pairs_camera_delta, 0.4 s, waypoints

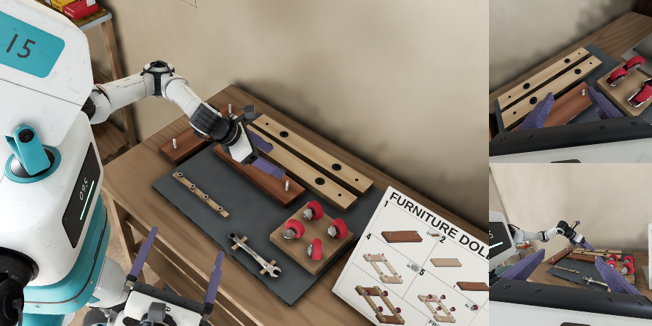R -115 165 974, 19 -66 72, 93 36 8, 128. L 77 -7 1325, 65 37 66, 27 70 -66, 86. Base. Camera 1076, 1 -69 -73

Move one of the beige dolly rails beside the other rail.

R: position x=+0 y=+0 z=+0 | L: position x=+6 y=-17 z=+17 rotation rx=+0.0 ry=+8.6 rz=+9.2 grip=-3 | base forward=+0 left=+0 turn_left=+0.0
